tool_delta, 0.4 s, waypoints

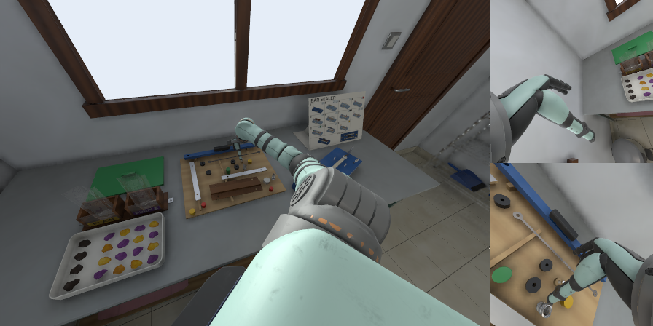R -14 578 629, 6 98 -17, -35 18 92, 61, tips 13 -11 103, 13 89 104, 5 36 63. L -492 106 -114, 0 100 0, 79 0 -62, 81, tips 13 10 103, 18 -89 104, 3 -90 105. Base. Head -52 44. Camera 1450, 3 72 70, 100 -4 0

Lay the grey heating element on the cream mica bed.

R500508503491501500483t500513496i500488497m500500499 L500500500
